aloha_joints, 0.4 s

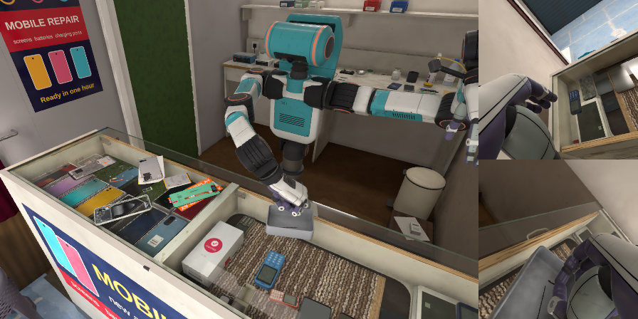R joints 94 -14 -81 30 117 -80 -69, 567 203 1005, 0 0 -100, -36 93 0, 0, tips 17 43 103, 20 51 102, 7 33 71, -8 29 65, -18 31 58. L joints 124 84 -75 97 79 -102 26, 420 520 1241, 0 0 -100, -94 -34 0, 93, tips 15 10 122, 21 -103 119, 4 -105 123, -13 -106 119, -28 -102 98. Torso joints 374. Camera 1127 380 1550, -72 -44 -54, -52 85 0
[2.171, 1.473, -1.311, 1.688, 1.375, -1.779, 0.456, 1.00, 0.015, 0.010, 0.122, 0.021, -0.103, 0.119, 0.004, -0.105, 0.123, -0.013, -0.106, 0.119, -0.028, -0.102, 0.098, 1.648, -0.242, -1.418, 0.521, 2.040, -1.404, -1.211, 0.00, 0.017, 0.043, 0.103, 0.020, 0.051, 0.102, 0.007, 0.033, 0.071, -0.008, 0.029, 0.065, -0.018, 0.031, 0.058, 0.374]

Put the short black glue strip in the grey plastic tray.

[2.171, 1.473, -1.311, 1.688, 1.376, -1.779, 0.456, 1.00, 0.015, 0.010, 0.122, 0.021, -0.103, 0.119, 0.004, -0.105, 0.123, -0.013, -0.106, 0.119, -0.028, -0.102, 0.098, 1.611, -0.224, -1.423, 0.560, 2.018, -1.373, -1.207, 0.00, 0.019, 0.050, 0.098, 0.021, 0.044, 0.096, 0.007, 0.033, 0.071, -0.008, 0.030, 0.064, -0.017, 0.031, 0.058, 0.374]
